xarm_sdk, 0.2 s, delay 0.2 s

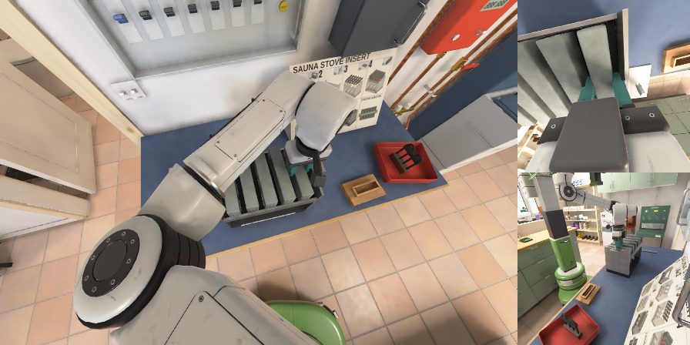R 718 89 201, 0 1 -100, 25 -97 0, 34. Camera 502 197 650, 41 1 -91, 3 -100 0
arm.set_servo_cartesian([717.5, 89.1, 200.7, -179.7, -0.1, 14.7])
arm.set_gripper_position(305)

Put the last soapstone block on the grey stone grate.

arm.set_servo_cartesian([717.1, 89.2, 202.2, -179.6, 0.0, 14.8])
arm.set_gripper_position(441)
